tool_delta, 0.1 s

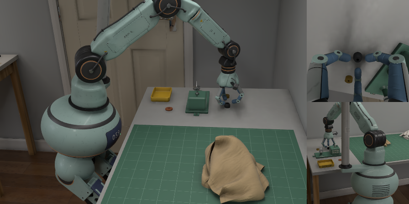R 290 747 1498, 1 100 1, -94 0 33, 37, tips 0 -27 133, 23 14 133, -23 13 133. Base. Camera 1549, -2 44 90, 100 5 0

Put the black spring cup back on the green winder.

R500501516500500500500t500500500i500500500m500500500
